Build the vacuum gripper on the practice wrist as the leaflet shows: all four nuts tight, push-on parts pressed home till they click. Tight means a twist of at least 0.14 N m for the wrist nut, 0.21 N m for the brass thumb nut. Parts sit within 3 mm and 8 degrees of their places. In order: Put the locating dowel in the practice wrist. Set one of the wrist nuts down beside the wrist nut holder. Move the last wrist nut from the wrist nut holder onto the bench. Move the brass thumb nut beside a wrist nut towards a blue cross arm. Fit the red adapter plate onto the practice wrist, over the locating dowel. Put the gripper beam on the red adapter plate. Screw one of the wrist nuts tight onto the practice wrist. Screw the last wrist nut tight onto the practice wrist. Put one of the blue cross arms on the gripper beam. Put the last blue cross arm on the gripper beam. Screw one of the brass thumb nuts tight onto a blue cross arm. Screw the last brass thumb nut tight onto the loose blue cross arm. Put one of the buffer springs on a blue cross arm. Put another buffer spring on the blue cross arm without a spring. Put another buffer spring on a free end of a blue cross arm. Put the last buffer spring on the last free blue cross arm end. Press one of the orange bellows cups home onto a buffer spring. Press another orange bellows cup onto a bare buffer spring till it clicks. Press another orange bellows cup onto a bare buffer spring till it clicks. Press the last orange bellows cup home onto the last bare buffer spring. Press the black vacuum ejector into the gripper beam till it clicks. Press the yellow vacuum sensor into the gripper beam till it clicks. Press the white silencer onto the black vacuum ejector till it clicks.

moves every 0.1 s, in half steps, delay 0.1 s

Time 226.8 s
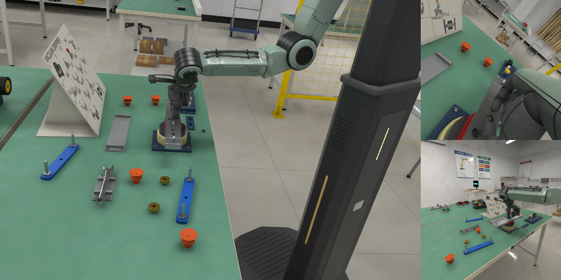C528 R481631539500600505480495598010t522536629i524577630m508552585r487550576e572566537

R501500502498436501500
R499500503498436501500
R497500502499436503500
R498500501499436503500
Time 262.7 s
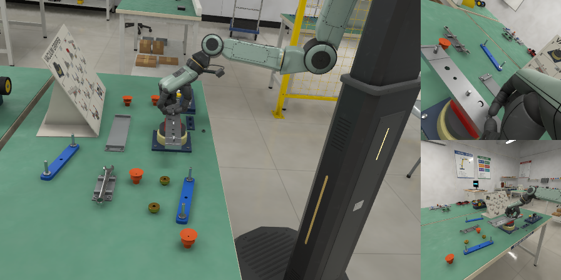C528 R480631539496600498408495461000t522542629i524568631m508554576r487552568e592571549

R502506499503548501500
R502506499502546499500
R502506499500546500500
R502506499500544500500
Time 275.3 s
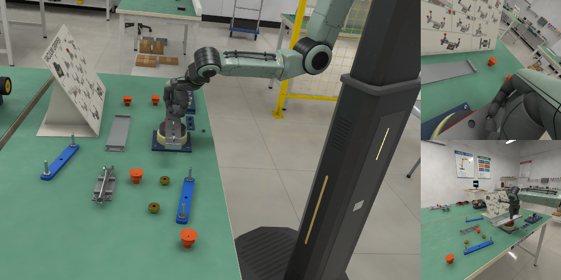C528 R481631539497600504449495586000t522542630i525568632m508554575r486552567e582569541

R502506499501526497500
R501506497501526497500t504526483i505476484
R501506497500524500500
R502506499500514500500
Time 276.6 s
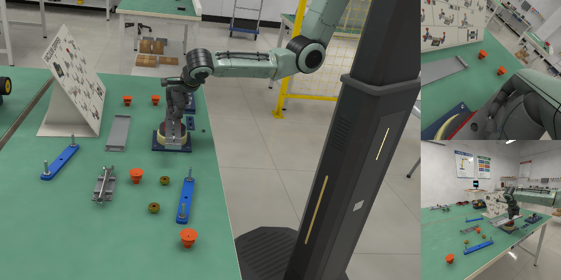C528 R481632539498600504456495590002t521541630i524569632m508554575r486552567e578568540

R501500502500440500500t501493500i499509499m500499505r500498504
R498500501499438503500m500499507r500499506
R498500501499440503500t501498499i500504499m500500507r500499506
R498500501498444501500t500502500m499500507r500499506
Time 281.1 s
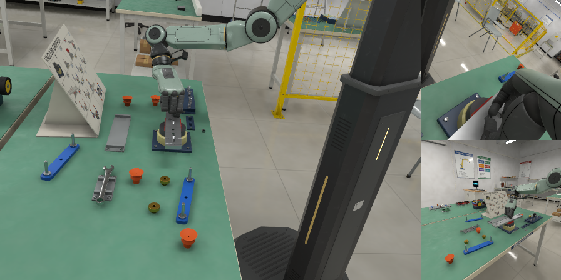C528 R480632537501600495542495409000t522542629i524568632m508553587r487548577e543553555

R499500503502540499500t504525485m500500496r500500497
R499502503500554500500m500500496r500500497
R499502503498558501500t505525484i506475482m500500496r500501497
R499502503500558500500
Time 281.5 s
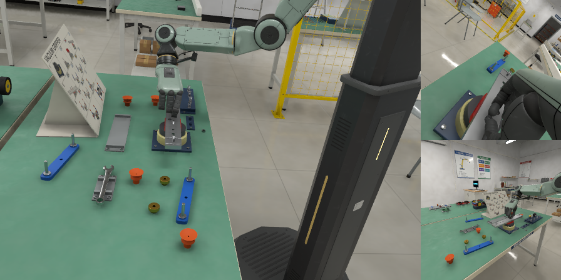C528 R480632538501600496513496401000t520542629i524568632m508553582r487548573e551558556

R498504501500560500500m500500496r500501497
R499504503500560500500
R501504502500560500500m500501497r500501497
R503504501500558500500
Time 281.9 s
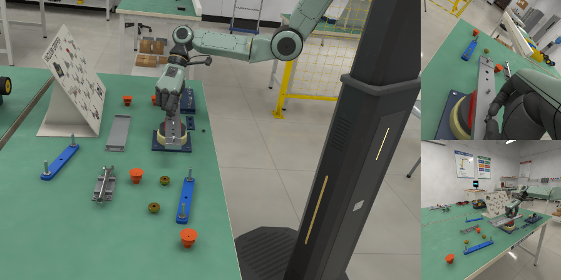C528 R479632538499600496463496407000t518543629i524568632m508553577r487550569e570566554

R504504500500558500500
R504504500501558502500t509525484m500501499r500502499
R504504500501558502500
R506504499500558500500
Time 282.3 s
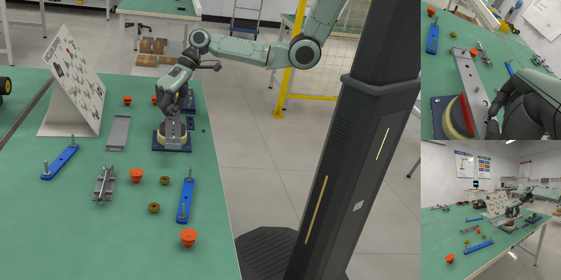C528 R479632539496600497427495432000t517543629i524567632m508554576r487552567e584570551

R508506498500560500500
R507506496500556500500
R509506495500552500500
R508506493502550499500
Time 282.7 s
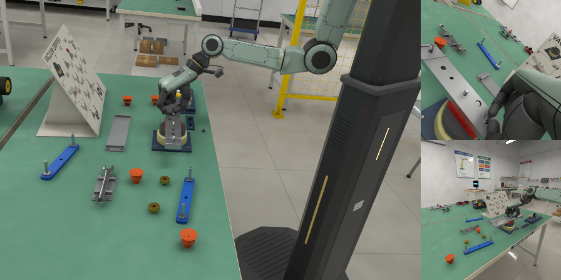C528 R479632540495600498405495469000t516544629i525566631m508555576r487552567e594571548

R508506493502546499500
R507504491500544500500t511524485i505479484
R507504491502538499500
R505504490503530501500
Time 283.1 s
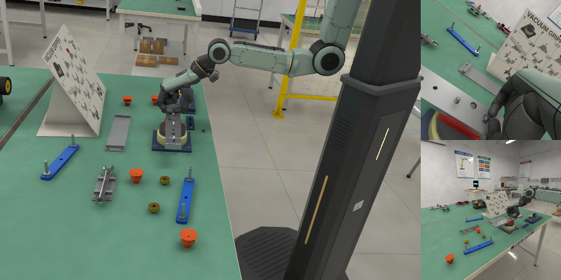C528 R479632541495600500400495501000t516545628i525565631m508555576r487552567e598571548

R505504490502526499500
R505504490500526500500
R507504489502526499500t507517489i505477484
R507504489502524499500i505477485
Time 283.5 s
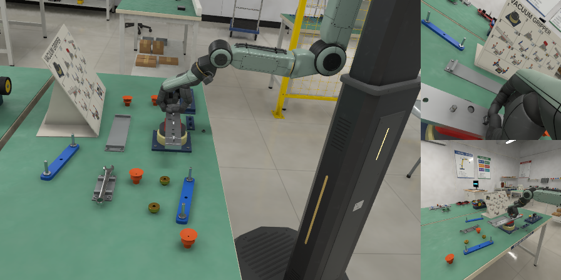C528 R479631541495600501402495519000t518552625i525563629m508555576r487552567e598571547

R505506490502524499500i504479487
R507508491499524498500t508518488
R507508491500524500500t508519488i505479486
R505508490502526499500
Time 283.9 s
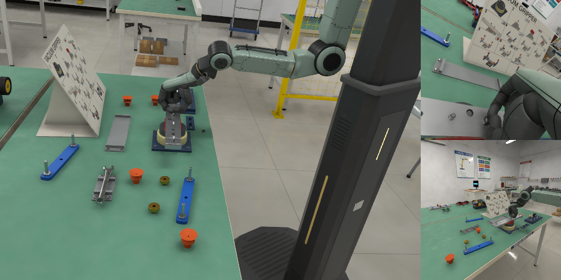C528 R480631540495600501407495537000t518551626i526561629m508555576r487552567e597571547

R505508490501526497500
R505508490501524497500i505479485
R505508490502524499500
R505508490502526499500
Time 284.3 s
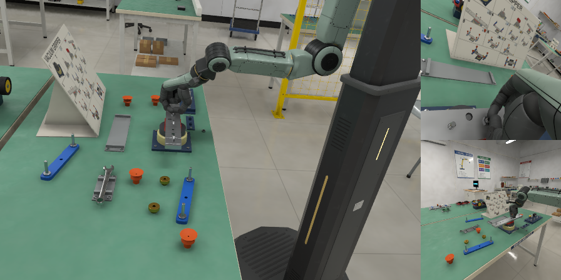C528 R480631540495600502416495554000t517552626i526561629m508555576r487552567e594571546

R504508491502526499500
R504508491501524497500
R504508491501524497500
R504508491502524499500
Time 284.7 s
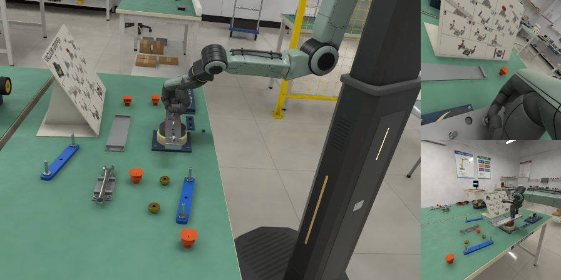C528 R480631540496600503428495570000t517552626i526561629m508555576r487552567e590570545

R503508489502524499500
R503508489501524497500
R501508490501524497500
R501508490502526499500
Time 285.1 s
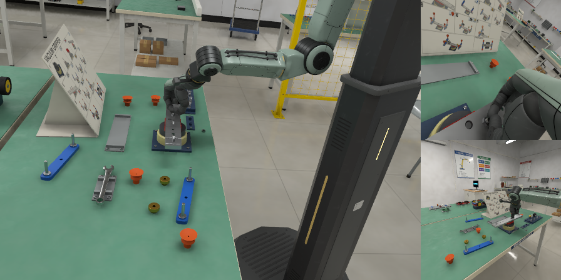C528 R481631540497600504443495582000t517552626i526561629m508555576r487552567e585570543

R501508490502526499500
R500508488501524497500
R500508488501524497500
R498508489502524499500
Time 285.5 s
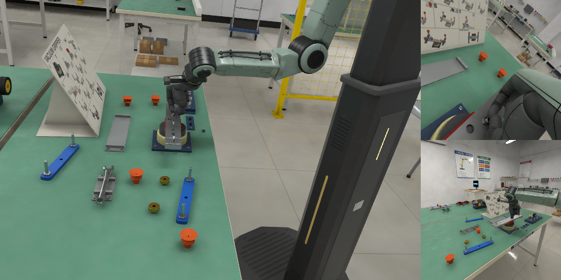C528 R481631540498600504462495592000t517552626i526561629m508555576r487552567e578568540

R498508489502518499500
hold
hold
Ri505479486
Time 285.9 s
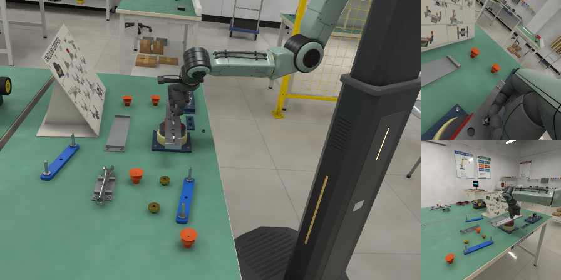C528 R481631540498600505470495595000t517552626i526561629m508555576r487552567e576568539

R499508491499498498500t508510493i503488491m500498503r500498503
Rt505496500i500504499m500499504r500498506
R498508492502494499500t505486502i498514501m500499512r500496509
R498506492502472499500t505485503i498514502m500499510r500499507
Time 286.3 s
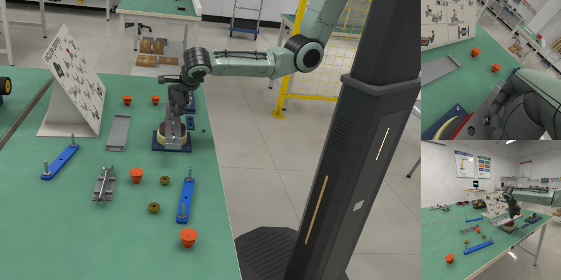C528 R482631540498600504469495595000t517551625i526563628m508553579r487550572e576568539

R494504494500450500500t504484505r500499506
R493502497500440500500t505488504m500500503r500500504
R498502501500436500500t502496501
R499500503498436501500t501501500
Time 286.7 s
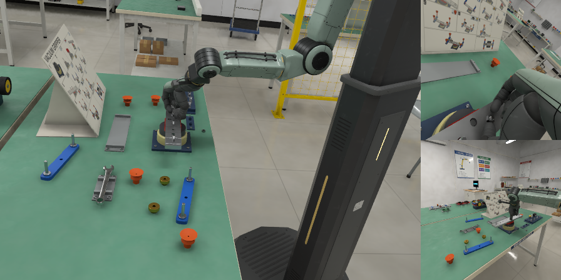C528 R481632539498600504436495577012t523533629i524576630m508552589r487548579e585570542

R499500503499436503500t499503499m500500501
R498500501499442503500
R498500501498446501500
R498500501498450501500t500501500
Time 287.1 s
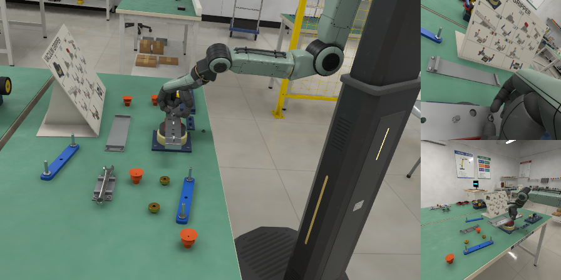C528 R481632539496600502409496540010t522536629i524576630m508552590r487548580e595571546

R500500500499452503500
R500500500498454501500
R498498501498456501500
R497498499499456503500
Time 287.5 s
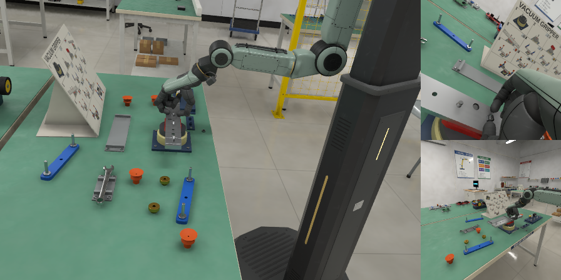C528 R480632539496600500400496505009t522536629i524576630m508552590r487548580e599571547

R497500499498454501500
R498500501500452500500
R498500501500452500500
R499500498500450500500
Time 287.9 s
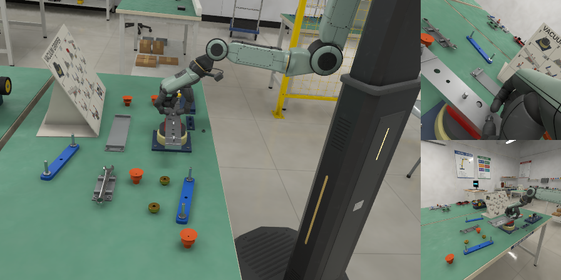C528 R480632539495600499405495470009t522536629i524576630m508552590r487548580e596571548

R499498498498446501500
R500500500499444498500
R498500501499442498500
R497500499499438498500
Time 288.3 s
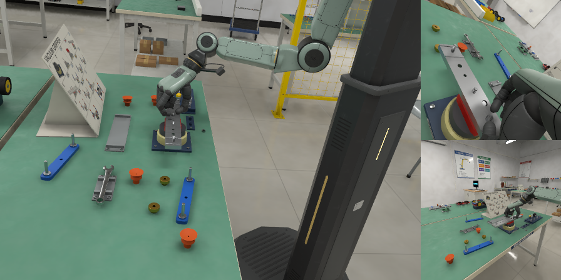C528 R480632539496600497425495434009t522536629i524576630m508552590r487548580e587570550

R499500498499436498500
R499498498499436498500
R500498500500438500500
R502500499502438499500
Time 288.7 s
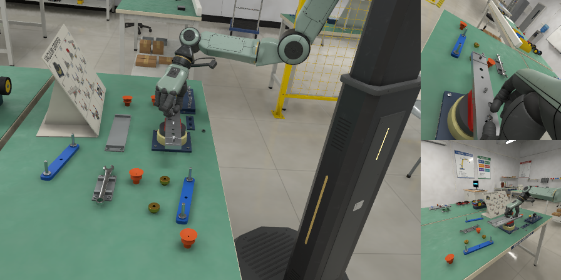C528 R479632538497600495465495406009t522536629i524576630m508552590r487548580e572567554

R501500497501436497500
R501500497501436497500
R502500499501438497500
R502500499501444497500
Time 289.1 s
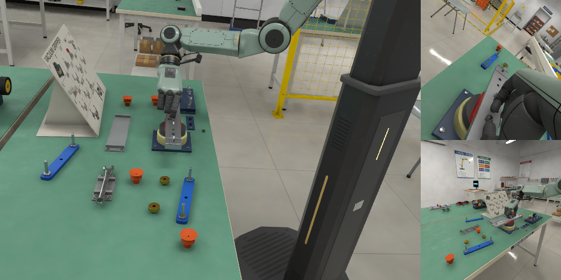C528 R480632538500600495513495401009t522536629i524576630m508552590r487548580e556560556

R500498500501466497500
R500498500
hold
R502500499500500500500
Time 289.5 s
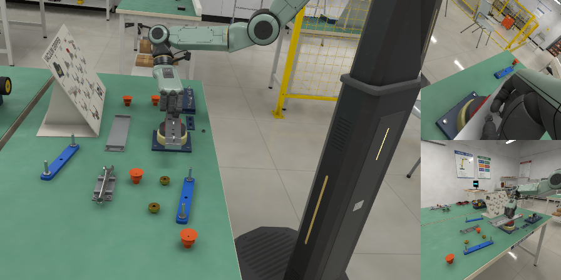C528 R480632538502600495534495406009t522536629i524576630m508552590r487548580e546555556

hold
hold
R500502500
R503502501
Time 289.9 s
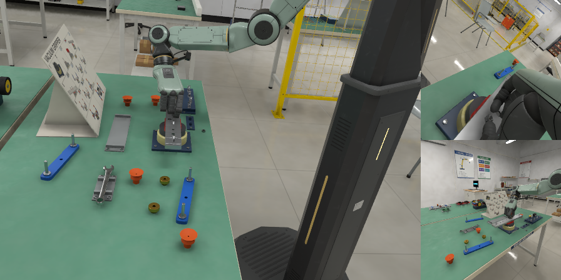C528 R480632537502600495534495406009t522536629i524576630m508552590r487548580e546555556

hold
hold
hold
Rt500503500i500497500
Rt500504500i500495500
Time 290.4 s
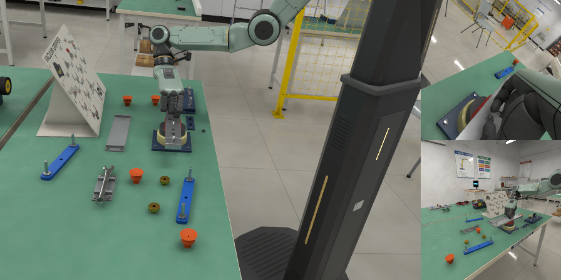C528 R480632538502600495534495406009t522536629i524576630m508552590r487548580e546555556

hold
R500500500i501495500
Rt500501500i501495500
Rt500502500i501495500
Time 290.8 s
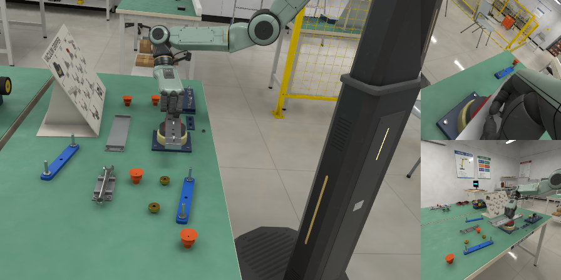C528 R480632538502600495534495406002t522540629i524570630m508552590r487548580e546555556

Rt500503500i500495500
Rt500504500i499500500
Rt500504498i500496497m500500499r500500499
Rt502513493i503487492m500500497r500500497
Rm500499496r500500496
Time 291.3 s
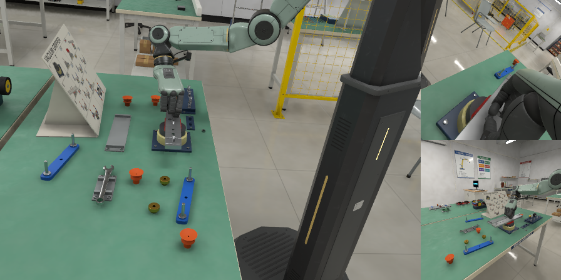C528 R480632538502600495534495406000t522542629i524569631m508552589r487548579e546555556

Rt502513493i503485492m500500496
R503502501500506500500t501514493i502485491m500500496r500500496
R503502501500514500500t500515492i500485491m500500496
R501502502500520500500t501515492i500484491m500500497r500501497
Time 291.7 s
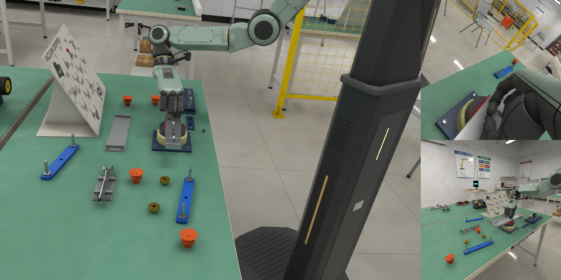C528 R480632537502600495532495405000t523542629i527568631m508552585r487548575e546555556

R499502503500522500500
R501502502500524500500t503517491i497485490m500501498r500501498
R496502500501524502500
R496502500501522502500t507518490i502482488m500501498r500501498
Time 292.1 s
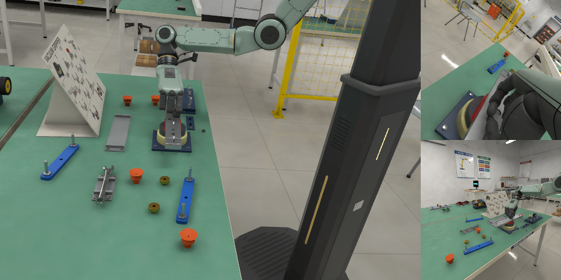C528 R481632538501600495516495401000t519542629i527568632m508552581r487550572e552559556

R494502501500524500500
R494502501500524500500t509520489m500500499
R492502502500524500500
R492502502498526501500i504481487m500500499r500500499
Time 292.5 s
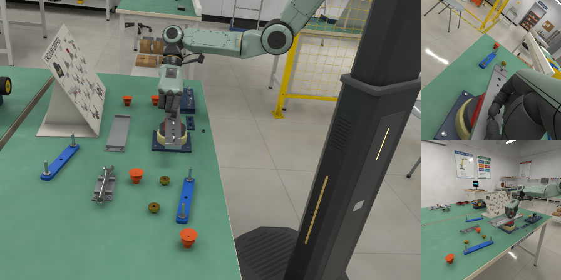C528 R481632538500600495498495400000t517541629i524568632m508553579r487550570e559562555

R492502502499526503500t509522488i504480486
R492502502501520502500
Rt510523487i504479485m500500499
hold
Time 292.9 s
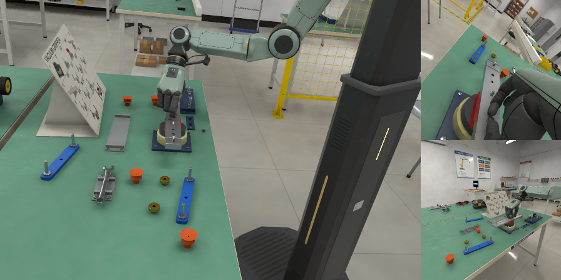C528 R480632538499600495484495401000t518541629i526568632m508553579r487550570e564564555

hold
Rt511524485i505478484m500501499r500501499
Rt506513494i502488493
Rt501500500i501500500m500500501r500499500
